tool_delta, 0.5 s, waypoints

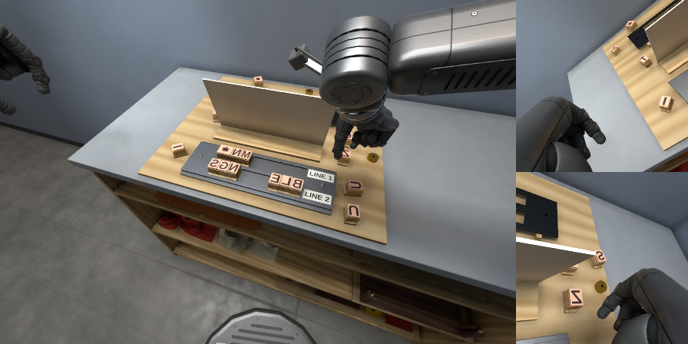R 177 305 308, -1 100 -2, 80 2 59, 20, tips 15 22 124, 15 71 125, 6 43 74, -10 41 66, -22 39 59. L -355 165 288, 0 100 0, -29 0 -96, 25, tips 15 -19 124, 15 -75 125, 6 -43 74, -10 -40 66, -21 -39 59. Base. Head 7 42. Camera 1271, -1 77 63, 100 2 0

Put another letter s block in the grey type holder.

R516653513498501572499t500500500i500500500m500500500r500500500l501500500 L500500500500500500501t500500500i500500500m500500500r500500500l500500500
